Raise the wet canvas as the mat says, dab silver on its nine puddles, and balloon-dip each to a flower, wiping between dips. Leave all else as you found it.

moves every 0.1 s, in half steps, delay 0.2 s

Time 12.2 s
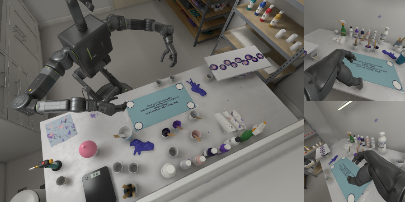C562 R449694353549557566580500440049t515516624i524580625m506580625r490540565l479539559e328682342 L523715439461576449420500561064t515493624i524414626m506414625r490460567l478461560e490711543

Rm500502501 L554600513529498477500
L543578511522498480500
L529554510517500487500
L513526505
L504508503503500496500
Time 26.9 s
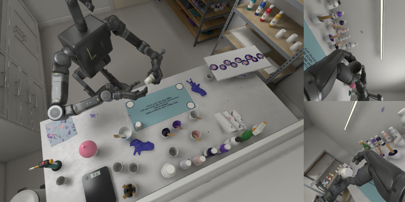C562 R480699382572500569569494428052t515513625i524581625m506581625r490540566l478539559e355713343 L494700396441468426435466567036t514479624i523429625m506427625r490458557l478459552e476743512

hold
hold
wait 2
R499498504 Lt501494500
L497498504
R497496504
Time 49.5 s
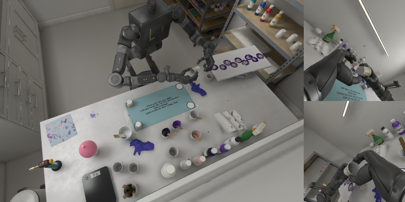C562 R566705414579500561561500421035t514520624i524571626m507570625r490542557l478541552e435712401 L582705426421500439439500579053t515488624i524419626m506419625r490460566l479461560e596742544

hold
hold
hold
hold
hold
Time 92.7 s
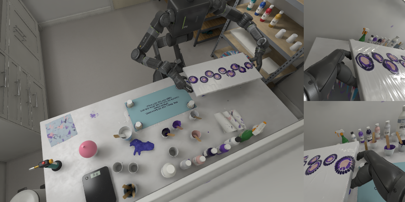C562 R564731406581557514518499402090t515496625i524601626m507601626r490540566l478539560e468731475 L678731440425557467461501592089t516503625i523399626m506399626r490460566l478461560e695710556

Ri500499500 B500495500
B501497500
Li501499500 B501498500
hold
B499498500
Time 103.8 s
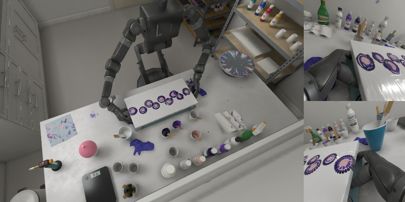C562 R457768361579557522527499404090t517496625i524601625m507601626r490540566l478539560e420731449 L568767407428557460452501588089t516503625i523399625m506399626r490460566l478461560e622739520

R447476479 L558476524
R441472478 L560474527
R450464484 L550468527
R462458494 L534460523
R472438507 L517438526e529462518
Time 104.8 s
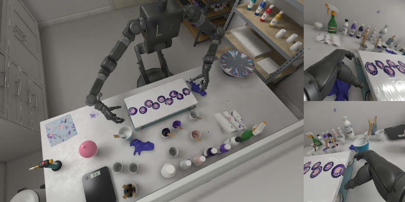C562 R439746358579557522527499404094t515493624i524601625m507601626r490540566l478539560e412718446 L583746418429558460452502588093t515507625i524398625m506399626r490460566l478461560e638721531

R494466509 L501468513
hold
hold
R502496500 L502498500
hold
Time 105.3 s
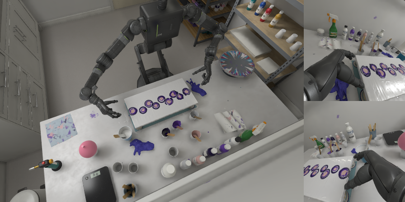C562 R436736361579557522527499404094t515493624i524601625m507601626r490540566l478539560e408716448 L583735421429558460452502588093t515507625i524398625m506399626r490460566l478461560e640717533

R509492506t500505500i500495500m500495500 L505488505t500496500i500506500m500505500
R524484513500498500500t500511500i500489500m500489500e487500516 L514470511500502500500t500490500i500512500m500511500
R550468525t500511500i500489500m500489500 L533442519t500489500i500512500m500511500
R582452537500496500500t500510500i500491500m500490500 L556416528500506500500t500490500i500504500m500510500
R609440547500494500500t500503500i500499500m500498500r500500499 L573396533500506500500t500497500i500504500m500505500
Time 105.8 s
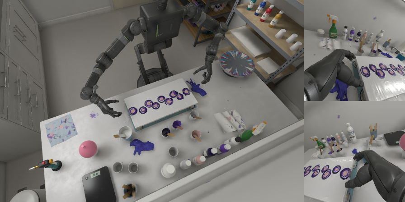C562 R439734362579557522528499404078t515500625i524593626m507594626r490540566l478539560e407716449 L584732422428558461453501588078t515500625i524407625m506406626r490460566l478461560e641716533

R620434551500494500500i500499500m500499500r500499500 L580386537500508500500t500497500i500503500
R622432550500494500500t499500500m500499500 L580388537502508502500t500498500r500500499l501500499
R621432549500494498500t500505500i500497500m500496500r500500499l500500499 L576388536502508502500t500500499r500500501l501500500
R621434549500494498500t500502500m500498500r500501500l501500500e498484491 L565402532502508502500t499500500i500501500m500501500r501500500
R621434549500494498500t500503500i500499500m500498500 L550424525t500495500i500504500m500504499r500500499l500500499
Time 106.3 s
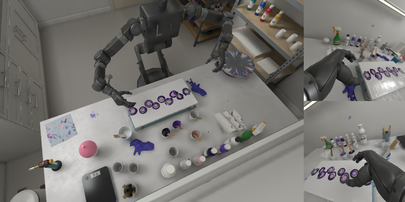C562 R464720373578558526532499405068t515506625i524589626m506588626r490540566l478539560e403716456 L601708430426558465457501590065t515493625i524413625m506413626r490460566l479461559e647699543

R621434549500494500500t500499500i500499500m500500499r500500501 L530454514500504502500t500499500i500501500m500500499r500499500l500500501
R621434549500494500500 L515478507i500499500m500499500r499500500l500500501
R619436547500494500500 L504494501i500498500r500500501l500500501
R617436547500494498500
R602444541m500500501
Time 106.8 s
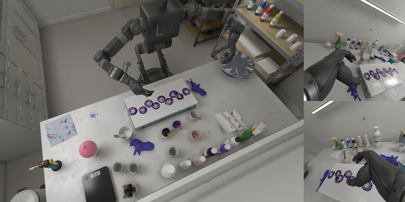C562 R496703386576558530537500407063t515508625i524586626m506586625r490540566l479539560e406712448 L610694434425557467460500592064t515492624i524414625m506414625r490460566l479461560e648693547

R579456533500496500500
R547472522
R520486510
hold
hold
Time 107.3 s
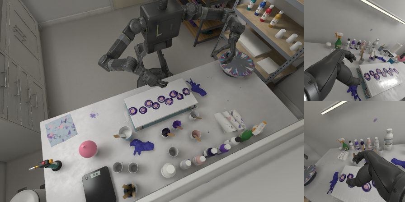C562 R513695392575558532540500408063t515508625i524586626m506586626r490540566l479539560e414711439 L610695434425557467460500592064t515493624i524414625m506413625r490460566l479461560e648693547

hold
hold
L500498502
R500498502
L501498504
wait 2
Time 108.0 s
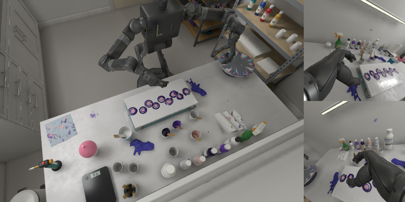C562 R513695392575558532540500408063t515508625i524586626m506586626r490540566l479539560e415711439 L610695434425557467460500592064t515493624i524414625m506413625r490460566l479461560e648693547

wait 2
Lt500502500i500497500m500499500r500500501
Lt500508501i499492501m499494501r500501513l501501503
Lt500513500i498484500m499487500r498489539l501500525
Lt500512500i498485499m498485500r496454553l497477546
Lt500508499i498492499m498486499r496436541l492442540
Lt500508498i499496498r499451517l492440519
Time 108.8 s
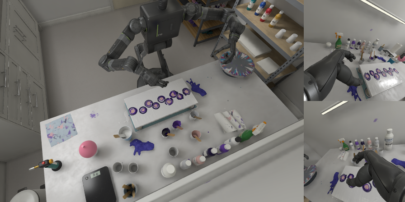C562 R513695392575558532540500408063t515508625i524586626m506586626r490540566l479539560e415711439 L610695435425557467460500592085t515502625i522401626m506405626r489458593l480464575e648693547

Li499498499l495459498
Lm500499500r501489498l500482494
Li500499500 B500499499
Li500501500l501496498 B505493492
R498498502 Li501500500 B512481478
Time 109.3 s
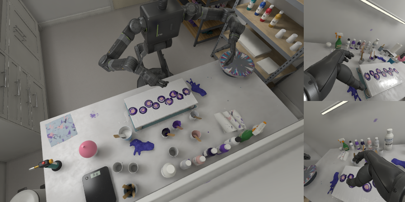C562 R513695392575558532540500408063t515508625i524586626m506586626r490540566l479539560e415711439 L610695435425557467460500592096t515512623i521395624m504394625r487400623l471400604e648693547

L495500495 B520467462
Li500501500 B526457450
Li500501500 B530450444
B530449442
Li500501501 B528453446
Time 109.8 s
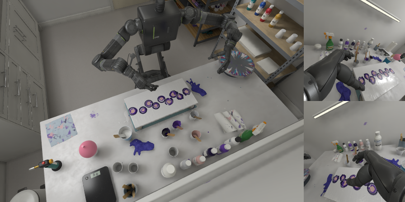C562 R488694380578558523529500404063t515508625i524586626m506586626r490540566l479539560e391711438 L589695411421557476471500596096t515512623i521396624m504394625r487394622l472396602e638693512

B523461455
Li500501501 B517472468
L507498507500500500500i500498499 B508487485
Li500498499
hold
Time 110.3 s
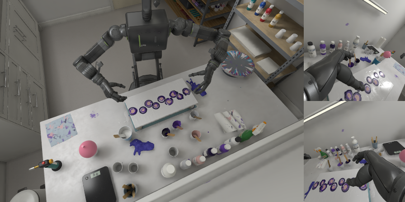C562 R449695367581557511513500401063t515508625i524586626m506586626r490540566l479539560e368711439 L554695381419557489487500599096t515512623i521397625m504394625r487394622l472396602e622693479

L505498503
hold
hold
hold
hold
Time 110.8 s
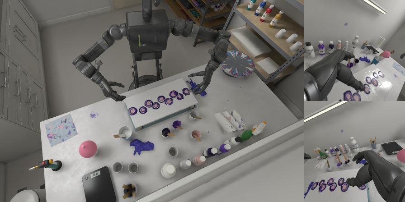C562 R451694368581558511513500401063t515508625i524586626m506586626r490540566l479539560e369711439 L556695382419557489487500599096t515512623i521398626m504394625r487394622l472396602e622693479

hold
hold
hold
hold
hold
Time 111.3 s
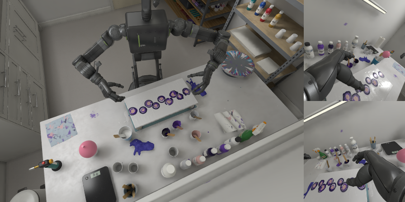C562 R450694367581558511513500401063t515508625i524586626m506586626r490540566l479539560e368711439 L556695381419557489487500599096t515512623i521398626m504394625r487394622l472396602e622693479

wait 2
L502500500t500497501i500498499
L509514496t500489502i500504500m500506500r500506500l500504502
L520534490t500485502i500509500m500512500r500512500l500508504
L541562480m500512500r500512500
L559584469t500497500i500504498m500510500r500510500
L574592460t500498499i500499499m500505500r500505500l500505502
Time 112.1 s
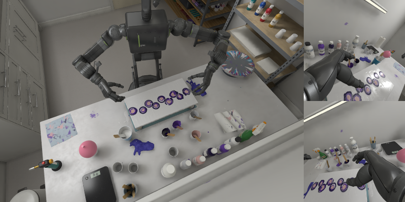C562 R450694367581558511513500401063t515508625i524586626m506586626r490540566l479539560e368711439 L558699380419557489487500599081t515500625i521406627m504402625r487402622l472401605e622694480

L583592456t500501500m500501500l500504502
L587586455t500494500i500502500m500501500
L585588456t500499500i500501500
L571596462t500494500i500502500m500502500
L559612469t500502500m500501500
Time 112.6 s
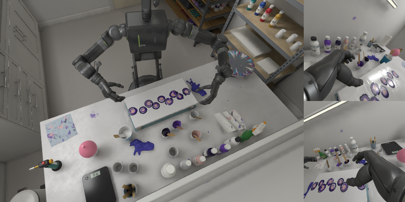C562 R450694367581558511513500401063t515508625i524586626m506586626r490540566l479539560e368711439 L575718371418557489487500599075t515497625i521407626m504408625r487409622l472407608e620702478

L548616475e470548467
L543612478e469544463
L532592484
L522564490
L511530494
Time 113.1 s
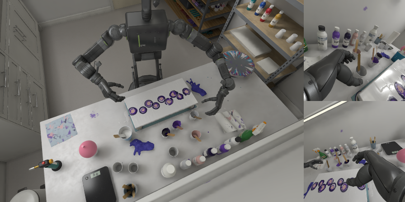C562 R450694367581558511513500401063t515508625i524586626m506586626r490540566l479539560e368711439 L589744363418557489487500599072t515496625i521409626m504410625r487409622l472407608e613713469

hold
hold
hold
hold
hold
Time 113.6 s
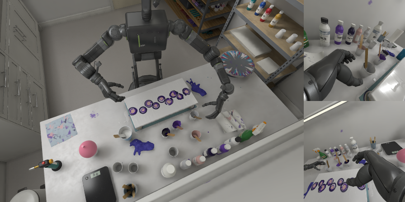C562 R450694367581558511513500401063t515508625i524586626m506586626r490540566l479539560e368711439 L592753362419557489487500599072t515497625i521409626m504410625r487409622l472407608e610717465

hold
L500496502
hold
L498496502
L498496502
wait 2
L490502500
L478510498
L458522493
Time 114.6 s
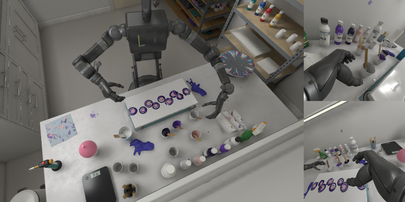C562 R450695367581558511513500401063t515508625i524586626m506586626r490540566l479539560e368712439 L592753361419557489487500599072t515497625i521409626m504410625r487409622l472407608e610717466

L447528489
L439530489
L443528490
L449522491
L458516493
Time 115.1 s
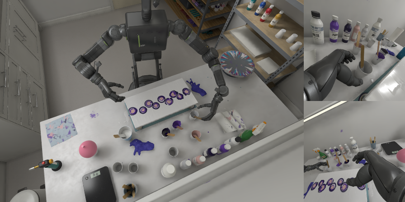C562 R450695367581558511513500401063t515508625i524586626m506586626r490540566l479539560e368712439 L581759359419557489487500599072t515497625i521409626m504410625r487409622l472407608e607722465

L468512497
L478508499t500499500i500502500m500503500r500503500l500502501
Lt500494500i500508500m500508500r500508500l500508501
Lt500490500i500511500m500512500r500512500l500512501
L500496502t500490500i500511500m500512500r500512500l500512500
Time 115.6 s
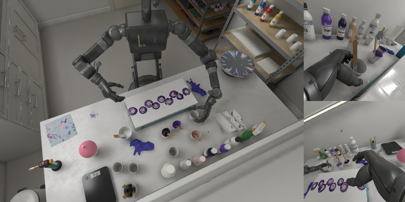C562 R450695367581558511513500401063t515508625i524586626m506586626r490540566l479539560e368712439 L573763358419557489487500599072t515497625i521410626m504410625r487410622l472408608e605724464

Lt500491500i500511500m500512500r500512500l500510500
Lt500491500i500505500m500505500r500505500l500505500
Lt500499500i500500499m500500499r500504500l500503500
Lt500494499i500501499m500499499r500501500
L500496502t500494499i500503499m500501499
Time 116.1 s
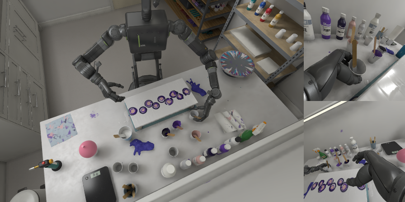C562 R450695367581558511513500401063t515508625i524586626m506586626r490540566l479539560e368712439 L573763358419557489487500599050t515488625i521423626m504424626r487426622l472424609e605724464

L502486502t500492499i500505500m500504500r500501500l500501500
L504474503i500506500m500505500r500503500l500503500
L508452502t500493499i500506500e520472504
L509438504t500492499i500506499m500505499r500503500l500503500
L501422506
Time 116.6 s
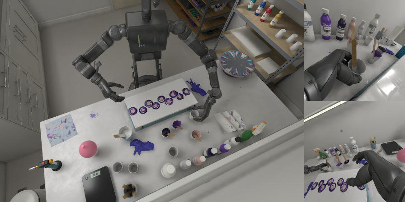C562 R450695367581558511513500401063t515508625i524586626m506586626r490540566l479539560e368712439 L573760358419557489487500599048t515486624i521423625m504424626r487428622l472427609e607722464

L485416511500502500500
L460406514500504500500
L439404520500508500500
L419408526500508500500
L406418530500508500500
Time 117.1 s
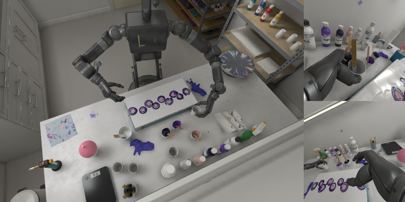C562 R450694367581558511513500401063t515508625i524586626m506586626r490540566l479539560e368712439 L571744359419557490487500599046t515486624i521425625m504426625r487430622l472429609e612715466

L393440533500508500500e509472496
R502498502t500501500i500498500m500497500 L382462537500510502500e502482488
R516500499506500499500t500507500i500493500m500491500 L375478540500510502500
R536502495515500497500t500510500i500489500m500488500 L373484539500508500500
R566504489528500492500t500510500i500489500m500488500 L373482539500508500500
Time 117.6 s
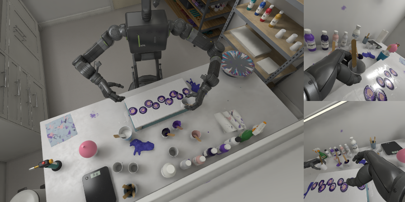C562 R451695367581558511513500401062t515508625i524585626m506585626r490540566l479539560e369712438 L545727367418557496495500600045t515486624i521425625m504426625r487430622l472429609e614707465

R591506484539502490500t500510500i500489500m500494500 L376478538500508500500
R612508482548502487500t500508500i500494500m500495500 L382470537500508502500
R621508480551502488500t500503500i500496500 L389462534500508502500
R620510482551500488500m500498499 L412464529
R611508484547500489500t500502500 L439472520500504500500
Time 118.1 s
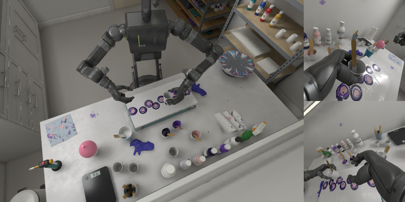C562 R470696364585546525514527405033t515522625i524570626m506571626r490540566l479539560e384713422 L516722376418557501502500600045t515486624i521425625m504426625r487430622l472429609e609709456

R586506489537500491500 L471484512
R558502494524502493500
R531500498513502497500
hold
hold
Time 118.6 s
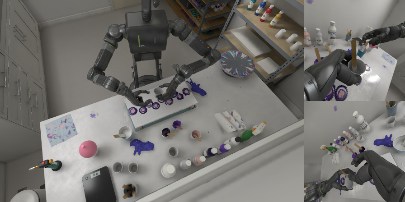C562 R490697361588530537517553417030t515524625i524569626m506570625r490540566l479539560e399714413 L506718380418557503504500600045t515486624i521425625m504426625r487430622l472429609e606710451

hold
hold
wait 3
L500500502
hold
hold
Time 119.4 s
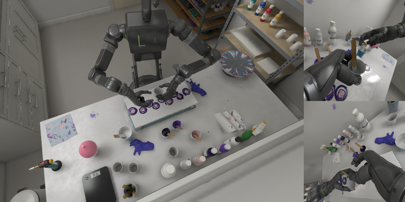C562 R492697361588529537517555418030t515524625i524569626m506570625r490540566l479539560e400714413 L506718380418557503504500600045t515486624i521425625m504426625r487430622l472429609e606710451

hold
B500499501
B496495510
B491487527
B485478546
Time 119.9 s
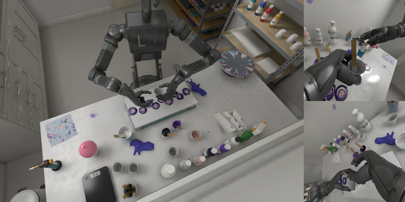C562 R492697361588529537517555418030t515524625i524569626m506570625r490540566l479539560e400714413 L506718380418557503504500600045t515486624i521425625m504426625r487430622l472429609e606710451

L493494507 B481472559
B479469564
B480471560
B484476549
B490485532
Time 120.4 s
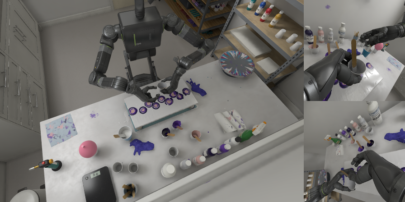C562 R502697371580529552531555422030t515524625i524569626m506570625r490540566l479539560e402714406 L512717392419557488486500599045t515486624i521425625m504426625r487430622l472429609e599710476

hold
hold
hold
hold
hold
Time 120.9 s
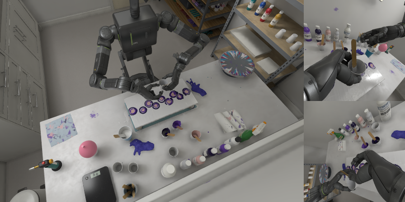C562 R506698375576529558537555425030t515524625i524569626m506570625r490540566l479539560e404713401 L515718396420557482478500598045t515486624i521425625m504426625r487430622l472429609e593710491

hold
hold
hold
hold
hold
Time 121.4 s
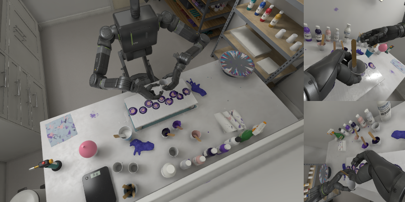C562 R506697375576529558537555425030t515524625i524569626m506570625r490540566l479539560e404713401 L515718396420557482479500598045t515486624i521425625m504426625r487430622l472429609e593710491

hold
R508500510
R519504518500502500500
R532512531500504498500
R541514537500504498500
R543514538
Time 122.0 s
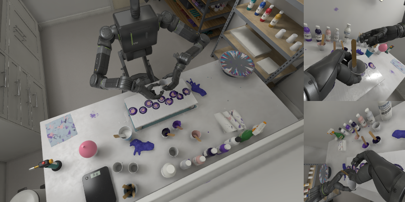C562 R508698376576529558537555425030t515524625i524569626m506570625r490540566l479539560e405714401 L515718396420557482479500598045t515486624i521425625m504426625r487430622l472429609e593710491

R540512533
R529508526
R521506519
R508502510
R503500505
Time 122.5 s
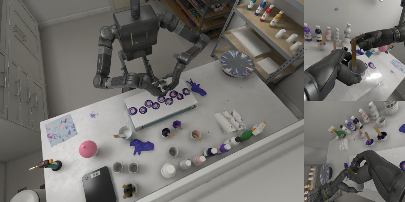C562 R518701384577528557536555425030t515524625i524569626m506570625r490540566l479539560e410717402 L515718396420557482479500598045t515486624i521425625m504426625r487430622l472429609e593710491

hold
Rt500504500i500496500m500498501
Rt500506500i500494500m500496501
Rt500506499i500494499m500496500
Rt500506500i500493500m500494500
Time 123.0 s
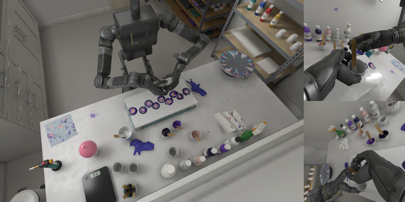C562 R519702385577528557536555425025t515527625i524566626m506568626r490540566l479539560e411718402 L515718396420557482479500598045t515486624i521425625m504426625r487430622l472429609e593710491

Rt500505500i500494500m500494500
Ri500495500m500495500
Rt500505500i500494500m500494500
Rt499505500i500494500m500494500
Rt499506500i500494500m500495500
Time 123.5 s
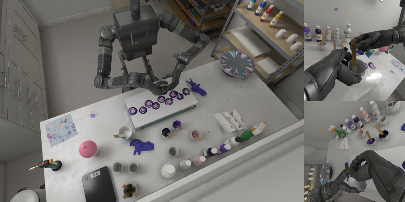C562 R519702385577528557536555425011t516534625i524558626m506561625r490540566l479539560e411718402 L515718396420557482479500598045t515486624i521425625m504426625r487430622l472429609e593710491

Rt500506500i500495500m500494500
Rt500503500m500494500
Rt500506498i499496499m500498499r500500499l500500499
Rt501507497i498496498m500499498r500500497l500500498
Rt501509497i498496498m500498498l500500497
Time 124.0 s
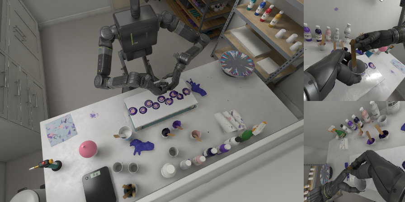C562 R519702385577528557536555425000t515538626i525552626m506552626r490540566l479539559e411718402 L515718396420557482479500598045t515486624i521425625m504426625r487430622l472429609e593710491

Rt501510497i499494498m500497499r500500497
Rr500500497l500500497
R497488504495500497500r500500497
R494470509483500492500
R493456513474500488500r500501498l500501499
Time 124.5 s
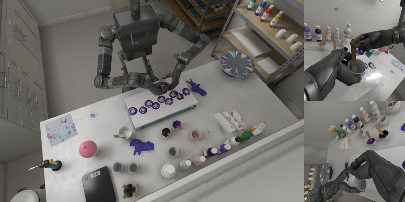C562 R519702385577528557536554424000t515539625i525551626m507552625r490540561l479539555e411718402 L515718396420557482479500598045t515485624i521425625m504426625r487430622l472429609e593710491

R492452517470500486500
R487462512472500486500 L495498497498498500500
R479476502476498489500 L486500487496496497500
R462488486478492489500 L469500471495492495500
R444494472479486485500 L450502453493486493500
